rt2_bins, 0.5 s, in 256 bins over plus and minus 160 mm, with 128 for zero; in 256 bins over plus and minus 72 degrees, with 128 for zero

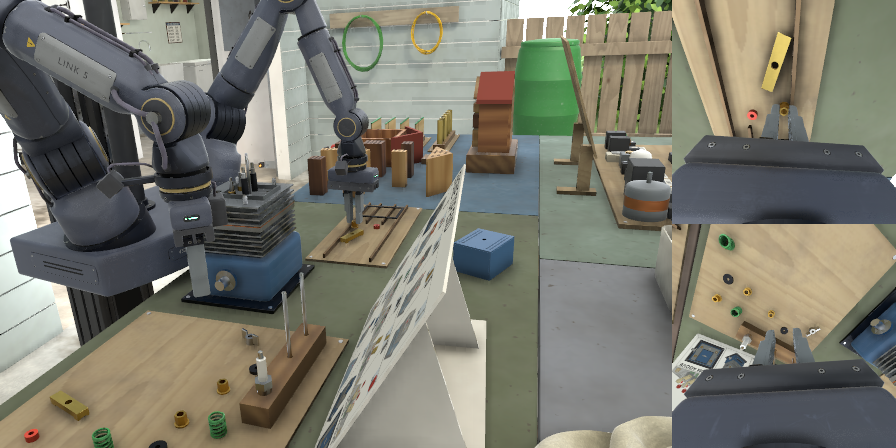R 445 -317 153, 0 0 -100, -72 69 0, 25. L 368 298 29, -1 0 -100, -100 -8 1, 12. Base. Camera 926 -806 462, -45 82 -34, 88 47 -5

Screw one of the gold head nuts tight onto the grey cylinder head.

0 128 128 128 128 128 128 196 123 80 185 128 127 136 254 128 128 128
